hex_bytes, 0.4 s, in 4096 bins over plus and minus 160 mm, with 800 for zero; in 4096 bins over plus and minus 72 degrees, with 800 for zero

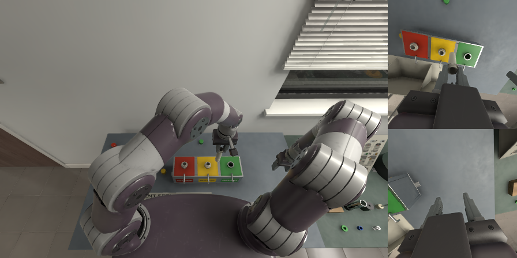R 424 788 317, 0 100 1, 99 1 -11, 52. L 121 666 358, -1 100 -1, 100 1 1, 23. Base. Head 0 55. Camera 1738, 0 82 57, 100 0 0

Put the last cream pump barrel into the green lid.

8008048028008008007207AAB1192C800800800CC8800800800800800
